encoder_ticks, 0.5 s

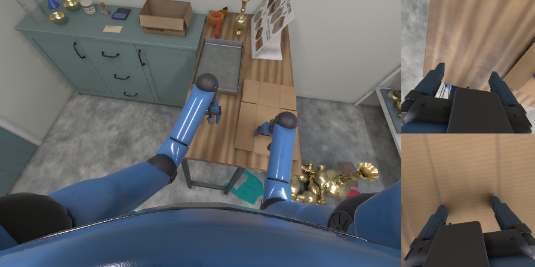R joints 15 3 100 1 -88 -4, 502 -320 26, 26 -5 -96, -18 -98 0, 94. L joints -28 28 84 0 -111 28, 531 -22 117, 0 0 -100, 0 -100 0, 94. Torso joints 729. Base. Head 0 62. Camera 94 1 806, 47 0 -88, 0 -100 0
2214,2087,3186,2061,1046,1999,94,1731,2363,3000,2048,781,2365,94,729,0,0,2048,2047,2753

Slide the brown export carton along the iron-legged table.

2223,1992,3277,2068,1037,1983,94,1730,2364,3001,2048,780,2365,94,728,0,0,2048,2047,2752
